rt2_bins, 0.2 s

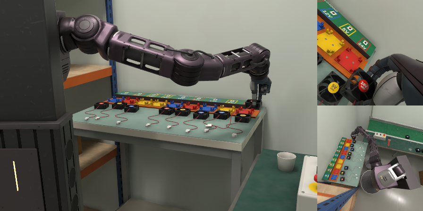R 245 -705 74, 0 1 -100, 93 -37 0, 45, tips 13 10 105, 20 67 105, 6 67 105, -9 36 47, -18 35 42. Base. Camera -962 -442 379, 97 7 -25, 6 -100 -3

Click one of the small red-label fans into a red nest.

0 156 131 128 128 128 127 159 128 128 128 128 128 128 128 128 128 128 128 128 128 128 128 128 128 128
